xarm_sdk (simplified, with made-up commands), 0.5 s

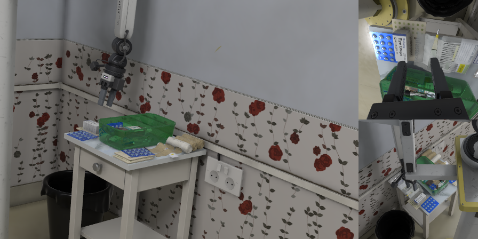R 259 250 578, -19 -11 -98, 53 83 -19, 35. Camera 489 -1632 1054, 1 97 -26, 99 2 11
arm.set_servo_cartesian([258.7, 249.5, 578.2, -168.9, -5.7, 146.5])
arm.set_gripper_position(435)

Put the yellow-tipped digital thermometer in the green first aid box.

arm.set_servo_cartesian([241.2, 300.0, 535.1, -170.3, -6.8, 134.5])
arm.set_gripper_position(385)
